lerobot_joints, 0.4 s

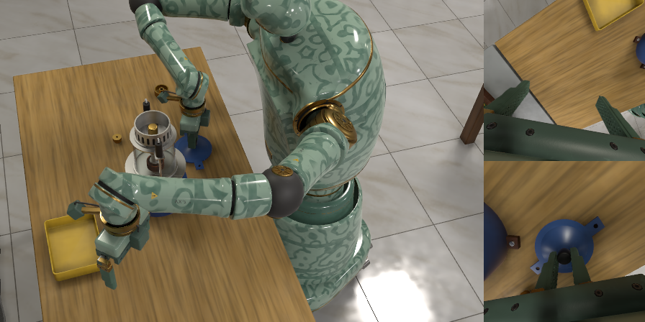R joints 108 25 -107 132 -128 92 -75, 360 -75 43, 0 0 -100, -42 -91 1, 21. L joints 142 47 -120 63 155 -122 12, 606 419 289, -1 -1 -100, -66 -75 2, 110. Torso joints 169. Base. Camera 636 1118 1361, -22 -62 -75, -96 28 5
{"right_j1.pos": 108.1, "right_j2.pos": 25.1, "right_j3.pos": -107.1, "right_j4.pos": 132.1, "right_j5.pos": -128.0, "right_j6.pos": 92.3, "right_j7.pos": -74.6, "right_grip.pos": 19, "left_j1.pos": 142.2, "left_j2.pos": 46.7, "left_j3.pos": -120.0, "left_j4.pos": 62.8, "left_j5.pos": 154.8, "left_j6.pos": -121.7, "left_j7.pos": 12.2, "left_grip.pos": 100, "t1.pos": 168.9, "forward.pos": 0.0, "left.pos": 0.0, "turn_left.pos": 0.0}

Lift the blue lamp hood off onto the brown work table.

{"right_j1.pos": 108.5, "right_j2.pos": 25.1, "right_j3.pos": -106.7, "right_j4.pos": 132.3, "right_j5.pos": -127.4, "right_j6.pos": 92.6, "right_j7.pos": -74.7, "right_grip.pos": 34, "left_j1.pos": 142.2, "left_j2.pos": 46.7, "left_j3.pos": -120.0, "left_j4.pos": 62.8, "left_j5.pos": 154.8, "left_j6.pos": -121.7, "left_j7.pos": 12.2, "left_grip.pos": 100, "t1.pos": 168.9, "forward.pos": 0.2, "left.pos": 0.2, "turn_left.pos": 0.0}
